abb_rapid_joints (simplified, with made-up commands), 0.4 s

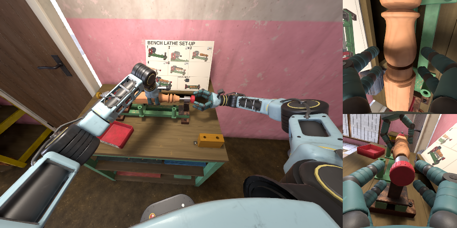R joints 72 60 -110 60 20 75 130, 551 -290 148, 34 94 -1, 91 -32 25, 45, tips 19 -31 131, 19 31 131, -19 30 131, -19 -31 131. L joints 69 -4 -59 60 42 -80 32, 622 -81 162, 42 -20 -88, -83 30 -47, 63, tips 18 39 131, 19 -39 131, -19 -39 131, -19 39 131. Torso joints 689. Base. Head -16 49. Camera 129 -24 585, 62 -18 -76, -28 -96 0
T_ROB_R: MoveAbsJ [72.5,59.9,-109.5,59.7,20.4,74.9,129.9], v10, fine, tool0;
T_ROB_R: g_MoveTo 45.4;
T_ROB_R: Set_thumb [18.8,-30.5,131.0];
T_ROB_R: Set_index [18.6,31.1,131.0];
T_ROB_R: Set_middle [-18.6,30.4,130.7];
T_ROB_R: Set_ring [-18.6,-31.0,130.8];
T_ROB_L: MoveAbsJ [69.5,-4.4,-59.1,59.6,41.7,-79.9,32.4], v10, fine, tool0;
T_ROB_L: g_MoveTo 62.7;
T_ROB_L: Set_thumb [18.3,39.5,130.8];
T_ROB_L: Set_index [18.6,-39.4,131.0];
T_ROB_L: Set_middle [-18.6,-39.0,130.9];
T_ROB_L: Set_ring [-18.6,39.1,130.8];
Set_torso [689.0];
Set_base [0.0,0.0,0.0];
Set_head [-16.5,49.3];

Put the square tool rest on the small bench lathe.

T_ROB_R: MoveAbsJ [74.5,72.3,-110.0,73.3,16.9,73.5,129.3], v150, fine, tool0;
T_ROB_R: g_MoveTo 45.7;
T_ROB_R: Set_thumb [18.8,-30.6,131.0];
T_ROB_R: Set_index [18.6,31.2,131.0];
T_ROB_R: Set_ring [-18.6,-31.2,130.9];
T_ROB_L: MoveAbsJ [73.4,-1.5,-57.3,68.1,45.1,-88.4,35.5], v150, fine, tool0;
T_ROB_L: g_MoveTo 62.9;
T_ROB_L: Set_thumb [18.3,39.2,130.8];
T_ROB_L: Set_index [18.6,-40.5,131.0];
T_ROB_L: Set_middle [-18.6,-40.1,130.9];
T_ROB_L: Set_ring [-18.6,39.3,130.8];
Set_base [0.0,0.1,0.0];
